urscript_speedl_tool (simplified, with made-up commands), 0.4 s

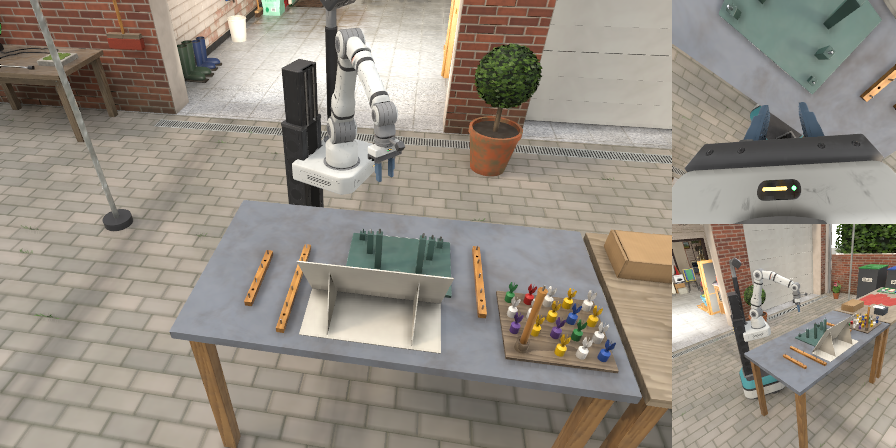R 160 866 1361, 5 100 -6, -83 1 -56, 42. Base. Camera 1126, -1 62 78, 100 1 0

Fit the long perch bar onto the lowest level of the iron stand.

speedl(in_tool([0.027, 0.218, 0.083, -0.04, 0.09, 0.40]), a=5)
rq_move(158)
set_base([0.000, 0.000, 0.000])
